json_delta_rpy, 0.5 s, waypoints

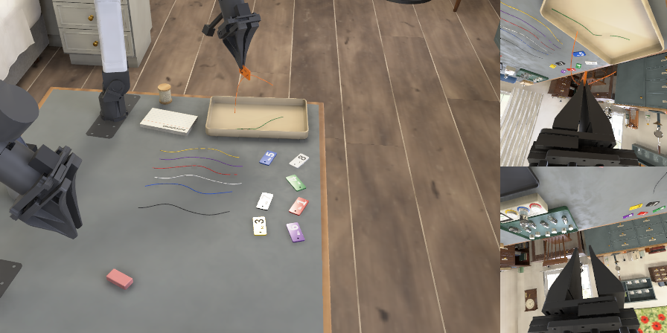R 269 -270 208, 70 10 -70, -13 99 1, 18. L 379 358 159, 41 -52 -75, 75 66 -4, 2. Camera 639 -766 795, -16 75 -64, 98 21 1

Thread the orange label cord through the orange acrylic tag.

{"right": {"rotation": {"roll": 0.0, "pitch": -0.1, "yaw": 0.1}, "grip": 0.23}, "left": {"position": {"x": 33.3, "y": 31.4, "z": -78.5}, "rotation": {"roll": 2.4, "pitch": -1.4, "yaw": -0.8}, "grip": 0.00}}
